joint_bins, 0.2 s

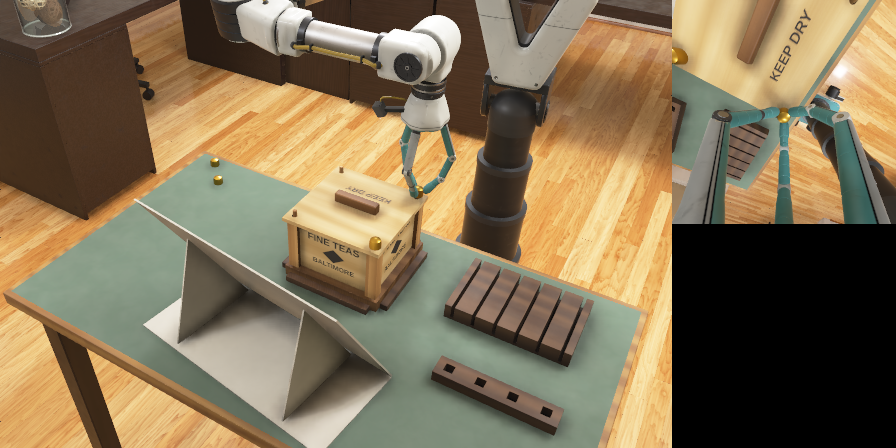R joints 77 49 -89 134 -102 90 92, 289 -119 964, 0 0 -100, -99 12 0, 16, tips 0 -15 199, 12 7 198, -12 7 199. Torso joints 437. Base. Camera 1285 149 1691, -71 -32 -62, -41 91 0

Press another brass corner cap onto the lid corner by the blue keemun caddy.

126 129 127 127 126 127 127 1 128 130 127 125 126 126 131 126 126 128 128 128 128
